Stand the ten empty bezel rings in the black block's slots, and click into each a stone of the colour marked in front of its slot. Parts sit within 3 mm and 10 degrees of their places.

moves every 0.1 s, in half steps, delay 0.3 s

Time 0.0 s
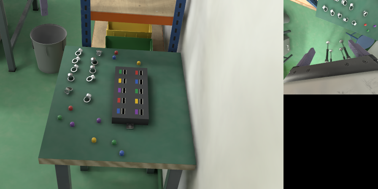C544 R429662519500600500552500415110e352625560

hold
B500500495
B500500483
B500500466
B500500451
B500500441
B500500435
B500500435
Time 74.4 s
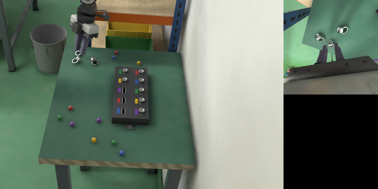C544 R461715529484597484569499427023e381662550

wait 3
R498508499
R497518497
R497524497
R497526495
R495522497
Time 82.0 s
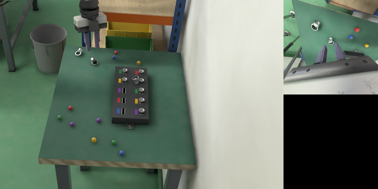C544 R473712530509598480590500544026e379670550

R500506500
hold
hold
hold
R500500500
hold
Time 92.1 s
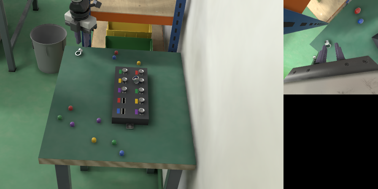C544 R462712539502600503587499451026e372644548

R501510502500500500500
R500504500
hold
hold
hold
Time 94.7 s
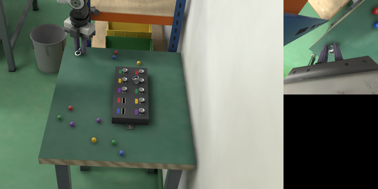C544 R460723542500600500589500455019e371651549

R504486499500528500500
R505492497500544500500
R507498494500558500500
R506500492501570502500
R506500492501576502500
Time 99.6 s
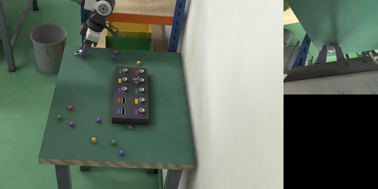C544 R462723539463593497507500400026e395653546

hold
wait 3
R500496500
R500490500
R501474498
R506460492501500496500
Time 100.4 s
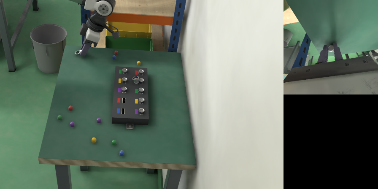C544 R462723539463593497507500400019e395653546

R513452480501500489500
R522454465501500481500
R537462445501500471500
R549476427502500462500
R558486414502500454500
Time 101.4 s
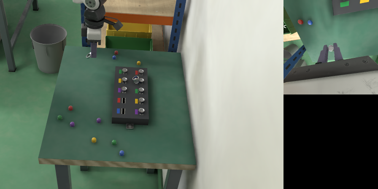C544 R478709514506600500507500400019e390647546

R563496401504500445500
R560496399503500448500e547530492
R556496407502502452500e553540490
R550498416503500456500e559550487
R537500436503500464500e550544485
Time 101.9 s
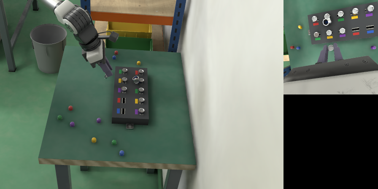C544 R494707488553585504507500400019e397651545

R527500454502500475500
R516504475500500485500
R508508490500500494500
R501508498
hold
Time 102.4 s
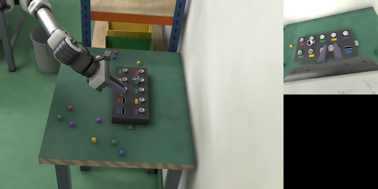C544 R504707471576565504507499400019e408660542

R500502500
hold
hold
hold
hold
R500502500
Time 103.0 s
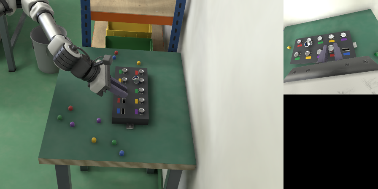C544 R505708469578563504507499400019e409662541

R500504500501500498500
R500506500
R500508500
R500510500
R500512500
R500512500
R500512500
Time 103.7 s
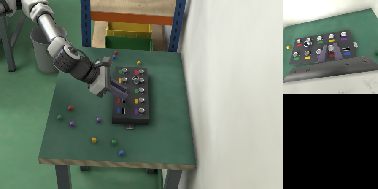C544 R505710469579562505506499400019e410663541

R500510500
R500512500
R500512500
R500512500
R500510500
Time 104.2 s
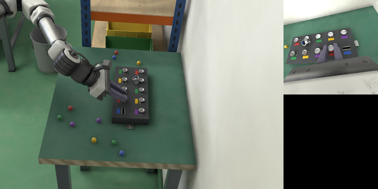C544 R505713469579562505506499400019e410665541

hold
hold
R500502500501500502507
hold
hold
hold
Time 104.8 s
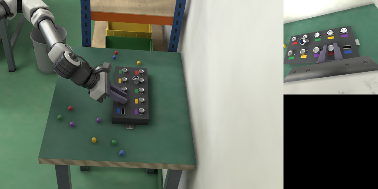C544 R505715469578562505506500400019e410666541

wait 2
R501498502500500500505
R501492502
R501480502500498500500
R501472502499494502500
R502472506498486507500
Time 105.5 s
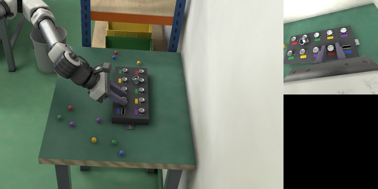C544 R505715469578562505506500400031e410666541

R505476511499474511500
R507486517496460518500
R509494525493448522500
R508498531488436526500e562496459
R509500533484430527500e564506452
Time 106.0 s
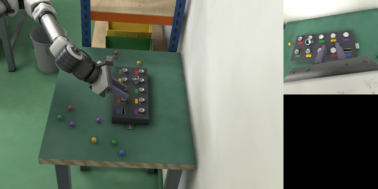C544 R506709471575566512517499401031e413661539

R509500533480428526500
R509500535478428525500e540490465
R510500537475428521500e533472467
R511498534473428515500e522464474
R511500534472428510500e510476485
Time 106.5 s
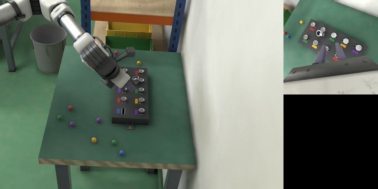C544 R508708479537585538573499432031e431659526

R509500535469428506500e504484493
R509500535468428502500e497498503
R511498534469430500500e490514511
R511500532470434496500e490522515
R508502529476442494500e484524519
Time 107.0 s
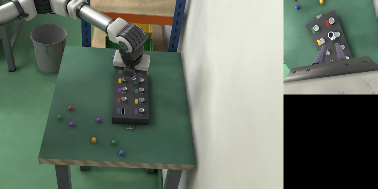C544 R511708489502597526600499494031e434654523

R506500523481454492500
R505500517488468493500
R503504510493482496500
R501508504495492497500
R500508500
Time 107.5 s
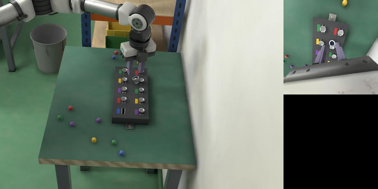C544 R513708496498600504590500543031e431658526

R500506500500500500500
hold
hold
hold
hold
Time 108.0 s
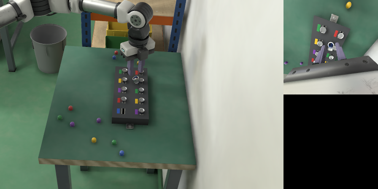C544 R514709497500600500586500551031e429660528

hold
R500508500
R500516500
R500524500500498500500
R500528500
R500522500
R500514500
hold
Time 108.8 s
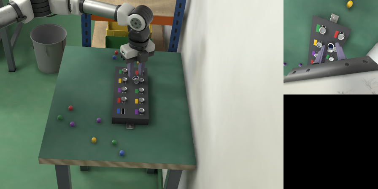C544 R514713497500600500586500551031e429662528

hold
R500500500
hold
R500500500500500500491
hold
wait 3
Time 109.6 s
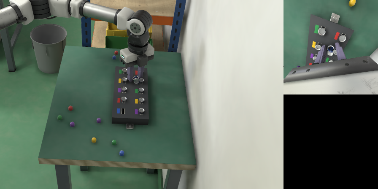C544 R514716497500600500586500551031e429663528

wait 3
R500498500
R500494500
R497484503
R491476506
R479476516
R464482528
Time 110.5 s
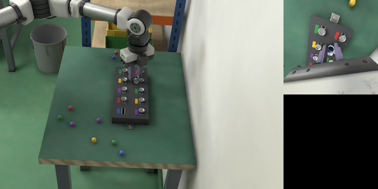C544 R514715497500600500586500551023e429663528

R442490546
R421496560
R407500572
R400500576
R403502573
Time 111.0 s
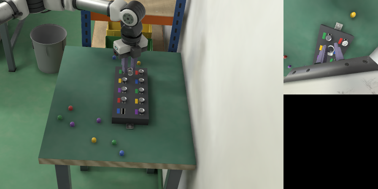C544 R506710503500600500586500551023e421661534

R414508566
R433522553
R452532537
R473538522
R488538509
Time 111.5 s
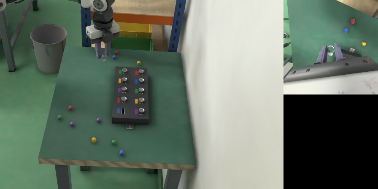C544 R479712524501600500586500551023e391663548

R497528503
R498516501
R500506500
hold
hold
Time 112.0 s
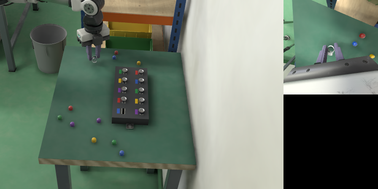C544 R474720528500600500586500551023e386667549

R500500500
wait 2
R500502500
R500506500
R500510500500498500500
R500512500
R500510500
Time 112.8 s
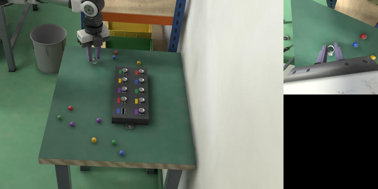C544 R474721528500600500586500551023e386667549

R500508500
Re502508499
R500502500
hold
R500502500
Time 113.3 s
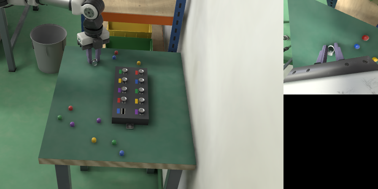C544 R474723528500600500585500552023e386668549

hold
R500502500500500500507
hold
hold
hold
hold
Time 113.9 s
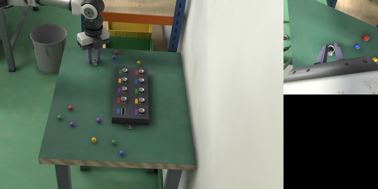C544 R474724528500600500586500552025e386669549

hold
hold
R500496500500500500495
R500490500
R501480498502502501500
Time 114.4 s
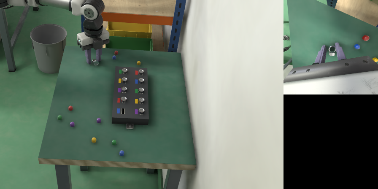C544 R474724528500600500585500552030e386669549

R501470496505506503500
R504468491512512507500
R506472484520520511500
R510482477528528513500
R512492474535532514500
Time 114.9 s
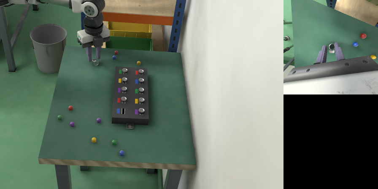C544 R474719527499600503587500549025e389664549

R510496475532528512500e552454478
R507500480527524509500e543446476
R505504486518516506500e528460482
R502508493509508502500
R501508498
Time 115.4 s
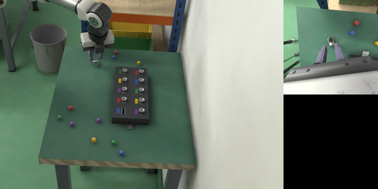C544 R477716522492596528596500528025e400655544

hold
R500502500
hold
hold
hold
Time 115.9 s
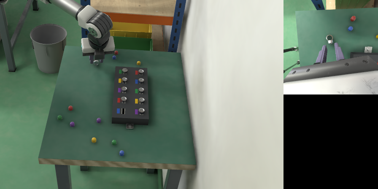C544 R477717520492593537598500521025e404650542

hold
R501502502500494500500
R501506504501488502500
R501512504501488502500
R502518506500490500500
R500520508
R498520509
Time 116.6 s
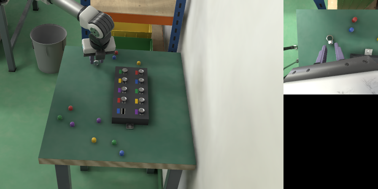C544 R477718520489593536596501526025e405651542

R498516507
R499512502
R499506502
hold
hold
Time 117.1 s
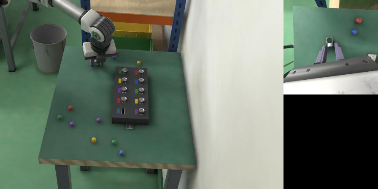C544 R477723522488593536596501529025e405653542

hold
R500500500500500500492
hold
hold
hold
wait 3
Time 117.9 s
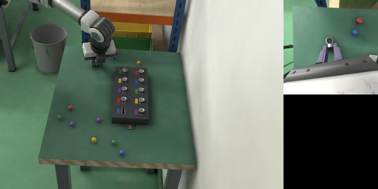C544 R477723522488593536596501529018e405653542

hold
R500496500
R499488498
R501474498498498499500
R504462493496494499500
R509454481489488497500
R517452464481478492500
R526464448474466486500
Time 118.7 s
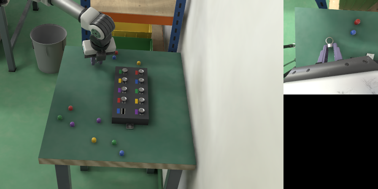C544 R477718522488593534595500531018e404651542

R535478431466454482500
R543488418460446473500
R544490410458442466500
R542492408461440461500
R544494408466438457500e475548515
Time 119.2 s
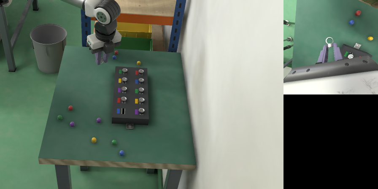C544 R484710509493599510582500557018e406652542

R542496408471438452500e476548512
R542496408478438448500e487540507
R540494409483438444500e510528497
R538494407490440445500
R532496411494446448500
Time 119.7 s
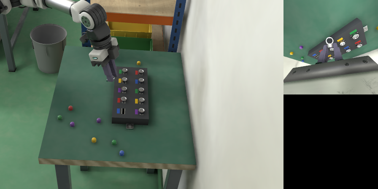C544 R496708482539591486533500594018e402666545

R528496418498450453500
R521496437500460463500
R515496455503472472500
R508500475502484483500
R503506489502492491500
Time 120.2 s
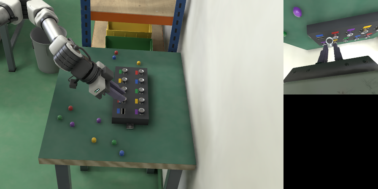C544 R504707462574567508489501599018e415671538

R501508498
hold
R500502500
hold
hold
